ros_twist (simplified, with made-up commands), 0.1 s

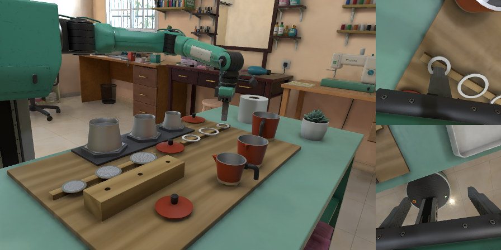R 380 -196 267, 1 0 -100, 0 -100 0, 110. L 480 624 61, 0 -1 -100, 53 -85 0, 0. Base. Camera 1099 -144 337, -69 65 -31, 67 74 6

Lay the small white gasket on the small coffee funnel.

right_twist: {linear: {x: 0.000, y: 0.000, z: 0.000}, angular: {x: 0.00, y: 0.00, z: 0.00}}
right_gripper: {position: 0.110}
left_twist: {linear: {x: -0.001, y: -0.010, z: -0.061}, angular: {x: 0.00, y: 0.00, z: 0.00}}
left_gripper: {position: 0.000}
cmd_vel: {linear: {x: 0.000, y: 0.000}, angular: {z: 0.00}}
